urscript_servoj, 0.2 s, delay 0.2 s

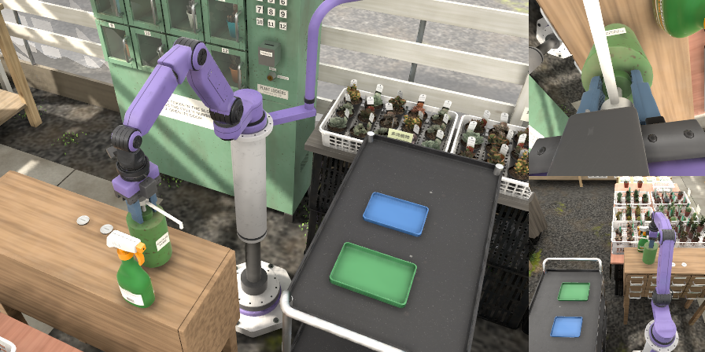R joints 43 2 26 83 0 72 -78, 391 -383 1095, 0 0 -100, 55 -83 0, 35. Camera 1276 -399 1965, -70 25 -67, 35 94 -1
servoj([0.7463, 0.0364, 0.4505, 1.4412, -0.0021, 1.2518, -1.3668])
rq_move(160)

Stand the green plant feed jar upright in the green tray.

servoj([0.7465, 0.0362, 0.4325, 1.3782, -0.0018, 1.3311, -1.3670])
rq_move(187)
